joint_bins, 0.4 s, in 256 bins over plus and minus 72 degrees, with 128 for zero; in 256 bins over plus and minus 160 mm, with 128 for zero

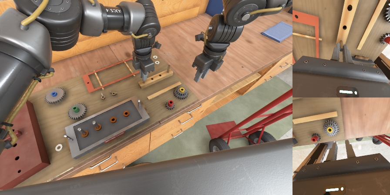R joints 120 41 -123 121 -69 13 -39, 456 -296 145, 0 0 -100, 42 -91 0, 26. L joints 103 -16 -119 63 -66 26 -78, 551 -68 86, 0 0 -100, -94 -35 0, 11. Torso joints 804. Base. Head -9 57. Camera 120 -12 566, 54 -9 -84, -16 -99 0

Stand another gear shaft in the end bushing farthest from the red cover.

127 127 128 126 128 128 128 60 134 130 131 131 125 132 128 1 128 128 128 128 128 128
